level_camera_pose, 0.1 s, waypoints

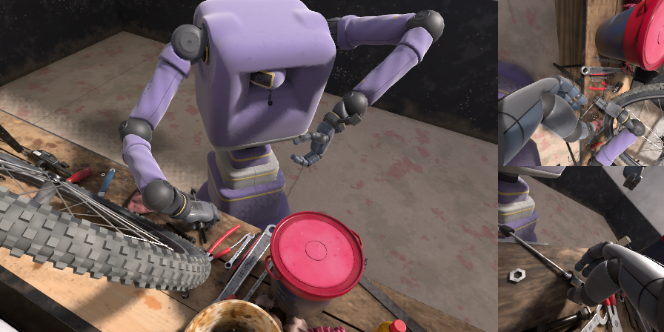R -84 734 493, -1 100 1, 95 1 30, 32, tips 17 16 106, 26 63 107, 7 63 107. L 171 545 615, -95 1 -33, -10 -96 25, 34, tips 17 -15 105, 26 -65 106, 7 -65 106. Camera 757, 5 71 71, 100 -7 0
R479683373499600501595501530032t500500500i500500500m500500500 L543636404405501467490404525034t500500500i500500500m500500500

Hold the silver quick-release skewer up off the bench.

R479684373499600501595501530031i500501500m500501500
